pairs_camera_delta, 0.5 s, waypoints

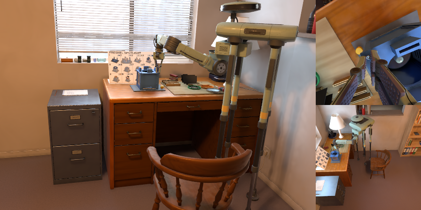R 4 -275 2208, -4 95 30, -98 -10 17, 8. Base. Camera 576, 5 -95 -31

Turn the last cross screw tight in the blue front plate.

position x=+4 y=+2 z=-4 rotation rx=-2.7 ry=+56.4 rz=+18.2 grip=-8
